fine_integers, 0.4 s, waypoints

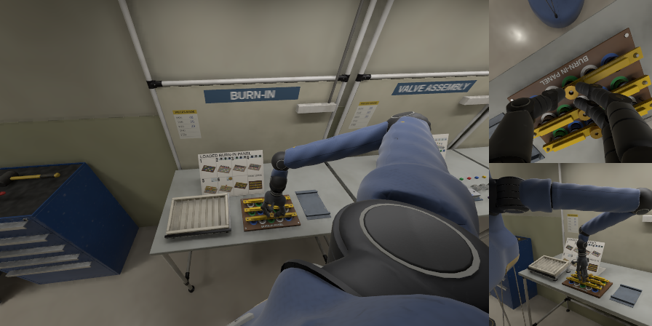R 454 -496 80, 0 0 -100, 89 46 0, 16, tips 0 -21 177, 15 18 178, -15 18 178. Base. Camera 123 -61 889, 62 -45 -64, -59 -81 0
45445,-49566,8010,-16367,-26788,-14,1601,0,-2053,17702,1517,1780,17805,-1517,1817,17786,0,0,0

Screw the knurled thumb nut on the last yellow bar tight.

45446,-49324,7892,-25301,-18612,24,61,0,-1525,17502,1517,1767,17861,-1517,1818,17779,6,5,1
